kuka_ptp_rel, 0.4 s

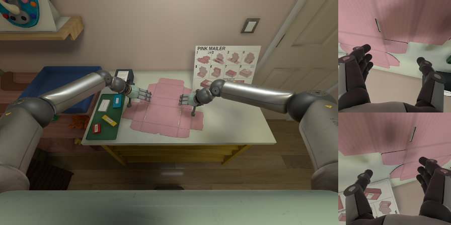R joints 70 34 -97 84 -39 -29 44, 673 -135 58, 51 15 -85, 7 97 22, 105, tips 0 -62 145, 23 61 146, 0 61 146, -23 61 146. L joints 64 34 -81 64 -43 -7 6, 724 183 59, 42 -33 -85, 29 93 -22, 106, tips 0 63 145, 23 -61 147, 0 -61 147, -23 -61 147. Torso joints 815. Base. Head 0 55. Camera 129 0 730, 57 0 -82, 0 -100 0

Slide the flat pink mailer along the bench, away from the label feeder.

R: PTP_REL {A1 0.81, A2 0.16, A3 -0.63, A4 0.55, A5 -0.29, A6 0.17, A7 0.81}
R: GRIP(105.6)
L: PTP_REL {A1 0.35, A2 0.13, A3 0.04, A4 0.35, A5 -0.39, A6 -0.07, A7 0.32}
SET_torso({t1 -17.8})
